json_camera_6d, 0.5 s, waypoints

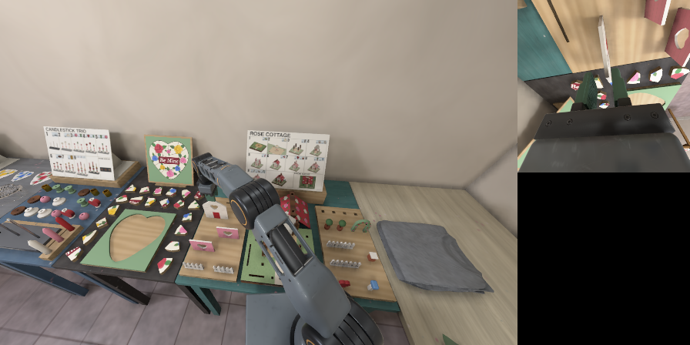R -212 107 789, 0 75 66, -12 65 -75, 26. Base. Camera 766, 0 -75 -66
{"arm": {"position": [-0.212, 0.107, 0.789], "rotation": [0.993, 0.079, -0.087, -0.117, 0.653, -0.748], "gripper": 0.026}, "base": [0.000, 0.000, 0.000]}

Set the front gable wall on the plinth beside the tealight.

{"arm": {"position": [-0.212, 0.142, 0.815], "rotation": [0.993, 0.078, -0.087, -0.117, 0.652, -0.749], "gripper": 0.002}, "base": [0.000, 0.000, 0.000]}
